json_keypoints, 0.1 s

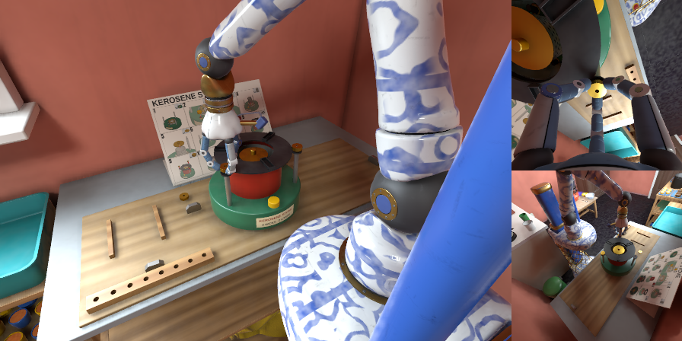R 421 157 990, 0 1 -100, -49 87 0, 22, tips 0 -18 146, 17 9 146, -17 11 146. Base. Camera -107 336 1366, 73 -36 -58, -46 -89 -3
{"arm": {"points": [420.6, 156.7, 1110.3, 431.3, 139.1, 990.2, 410.8, 175.6, 990.4], "thumb": [0.0, -18.0, 145.6], "index": [16.5, 9.1, 146.1], "middle": [-16.8, 10.6, 146.1]}, "base": [0.0, 0.0, 0.000]}

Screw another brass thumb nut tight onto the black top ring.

{"arm": {"points": [420.3, 157.5, 1108.5, 421.1, 144.2, 988.5, 420.9, 171.5, 988.6], "thumb": [0.0, -8.8, 141.6], "index": [2.2, 3.1, 139.4], "middle": [-3.8, 1.9, 139.2]}, "base": [0.0, 0.1, 0.000]}
